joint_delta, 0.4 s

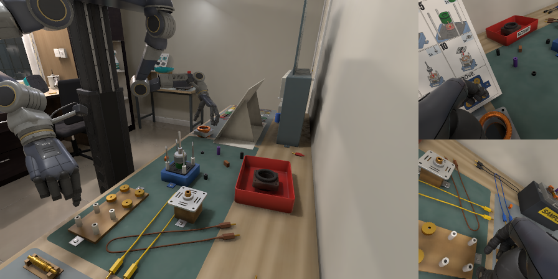R joints 99 72 -126 108 31 -34 44, 380 -367 894, -1 0 -100, 100 -6 -1, 11, tips 15 28 124, 15 65 126, 6 43 74, -10 40 66, -22 39 60. L joints 12 -25 45 109 61 -85 -46, 247 305 881, 1 -42 -91, -100 -2 0, 96, tips 15 9 124, 21 -102 125, 4 -102 125, -13 -103 121, -27 -101 104. Torso joints 685. Base. Camera 855 -502 1202, -53 75 -39, 81 59 2

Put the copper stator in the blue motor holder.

R500500500500500500500499t500500500i500500500m500500500r500500499l500500500 L504499470422501562442500t500500500i500500500m500500500r500500500l500498500 B500500500
